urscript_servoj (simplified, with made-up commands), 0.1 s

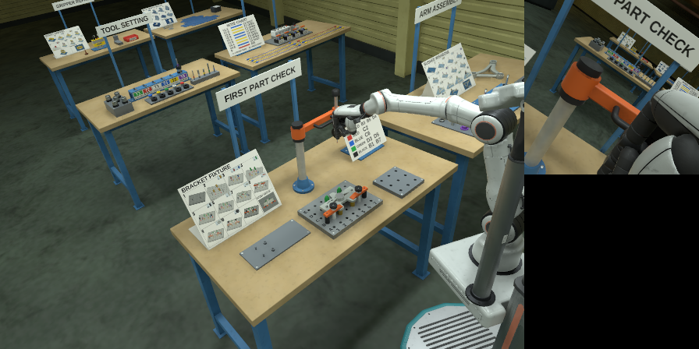R joints -24 11 90 -3 31 -10, 699 324 306, 23 16 -96, 88 39 27, 0, tips 30 63 114, 25 68 177, 9 62 105, -14 57 94, -32 55 85. Torso joints 475. Base. Camera -709 918 1211, 81 -13 -57, -25 -96 -14
servoj([-0.4214, 0.1903, 1.5628, -0.0525, 0.5379, -0.1752])
rq_move(255)
set_thumb([0.030, 0.063, 0.114])
set_index([0.025, 0.068, 0.177])
set_middle([0.009, 0.062, 0.105])
set_ring([-0.014, 0.057, 0.094])
set_little([-0.032, 0.055, 0.085])
set_torso([0.475])
set_base([0.000, 0.000, 0.0000])

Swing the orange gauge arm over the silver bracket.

servoj([-0.3875, 0.2697, 1.4447, 0.1252, 0.4717, -0.3443])
set_thumb([0.030, 0.063, 0.115])
set_little([-0.031, 0.055, 0.085])
set_base([0.000, 0.000, 0.0001])
